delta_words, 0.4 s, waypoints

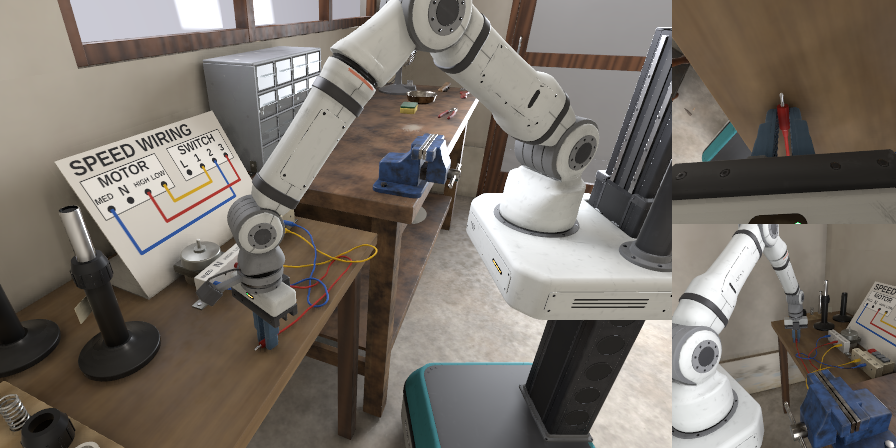R -119 502 496, -1 100 0, -74 -1 67, 12. Camera 514, 0 49 87, 100 0 0

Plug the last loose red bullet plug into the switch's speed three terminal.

R right 2 up 8 away 4 cw 1 close 11
